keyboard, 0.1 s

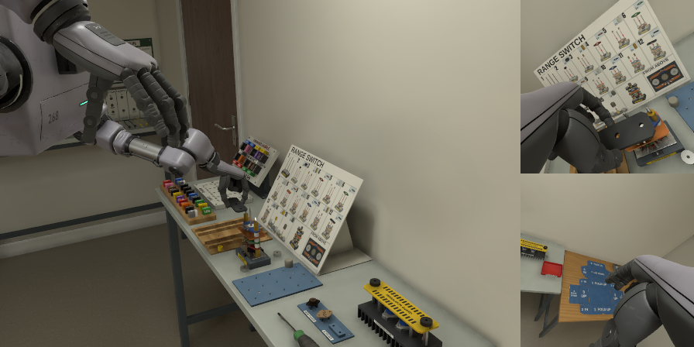R -163 153 599, 0 100 0, 99 0 -11, 96, tips 15 -12 123, 26 105 124, 5 106 125, -16 106 122, -40 102 103. L -100 566 1362, 2 100 1, -84 2 -55, 17, tips 15 -25 124, 22 -69 125, 5 -45 63, -12 -43 55, -28 -40 51. Base. Camera 752, -1 33 94, 100 4 0

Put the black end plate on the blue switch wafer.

L> d8 f1 w1 x15
